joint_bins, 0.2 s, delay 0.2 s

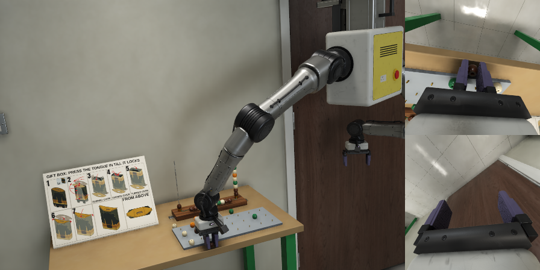R joints -41 4 -5 130 0 -89 58, 140 -221 850, 0 0 -100, 78 62 0, 94. L joints 20 71 -77 61 103 -33 -45, 257 671 779, 0 0 -100, 42 91 0, 19. Torso joints 504. Base. Camera -705 1537 1503, 72 -65 -24, -69 -72 -9

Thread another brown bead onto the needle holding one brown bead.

128 128 128 128 128 128 128 255 138 141 130 150 111 117 136 41 128 128 128 128
